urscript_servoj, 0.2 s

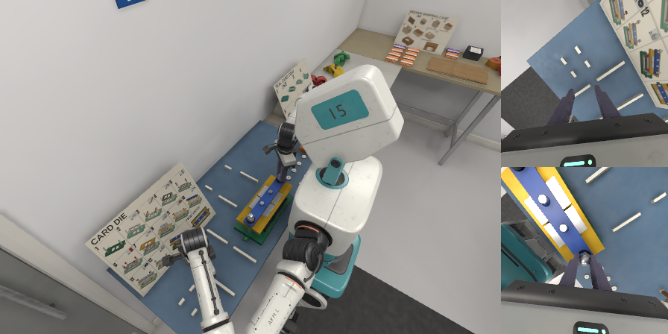R joints 103 39 -82 135 -72 94 -128, 279 -122 1024, 0 0 -100, 71 -70 0, 27. L joints 136 90 -123 128 98 -101 98, 312 385 1002, 0 0 -100, 87 -50 0, 50. Torso joints 373. Base. Camera 39 569 1896, 33 -57 -75, -86 -51 2
servoj([1.7895, 0.6784, -1.4342, 2.3501, -1.2549, 1.6448, -2.2383]) # right
rq_move(202) # right
servoj([2.3815, 1.5753, -2.1430, 2.2313, 1.7115, -1.7613, 1.7169]) # left
rq_move(155) # left
set_torso([0.373])
set_base([0.000, 0.000, 0.0000])

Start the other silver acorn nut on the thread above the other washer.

servoj([1.7885, 0.6729, -1.4518, 2.3451, -1.2621, 1.6394, -2.1366]) # right
rq_move(254) # right
servoj([2.3805, 1.5726, -2.1440, 2.2290, 1.7117, -1.7596, 1.7165]) # left
